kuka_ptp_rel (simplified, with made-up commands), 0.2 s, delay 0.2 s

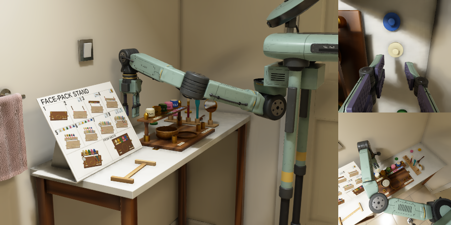R joints -56 107 82 72 76 103 72, 786 185 912, -1 -1 -100, 100 -2 -1, 34. Torso joints 544. Base. Camera -208 1742 1324, 45 -87 -22, -89 -46 0

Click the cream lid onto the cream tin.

PTP_REL {A1 -0.28, A2 -0.75, A3 0.59, A4 0.81, A5 0.48, A6 -0.89, A7 -0.30}
